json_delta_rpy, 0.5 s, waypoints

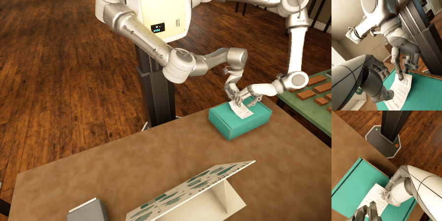R 441 227 905, 71 -1 -71, -71 0 -71, 0, tips 17 43 133, 18 55 135, 7 49 68, -11 46 60. L 492 226 936, -20 -37 -91, 43 80 -42, 42, tips 14 -22 134, 25 -80 135, 6 -80 136, -11 -81 132. Base. Camera 975 -379 1595, -67 26 -70, 43 90 -8

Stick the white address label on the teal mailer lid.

{"right": {"position": {"x": 0.2, "y": 0.1, "z": 0.5}, "rotation": {"roll": 0.1, "pitch": 0.0, "yaw": 0.1}, "thumb": {"thumb_x": 1.5, "thumb_y": 10.5, "thumb_z": -3.9}, "index": {"index_x": 1.6, "index_y": -9.0, "index_z": -3.4}, "middle": {"middle_x": 0.0, "middle_y": -0.2, "middle_z": 0.6}, "ring": {"ring_x": 0.0, "ring_y": -0.8, "ring_z": 0.6}}, "left": {"position": {"x": -7.9, "y": -18.1, "z": -34.4}, "rotation": {"roll": -0.2, "pitch": 0.0, "yaw": 0.1}, "thumb": {"thumb_x": 0.2, "thumb_y": -0.1, "thumb_z": -0.1}, "ring": {"ring_x": 0.0, "ring_y": -0.1, "ring_z": 0.0}}, "base": {"forward": 0.0, "left": 0.1, "turn_left": 0.0}}
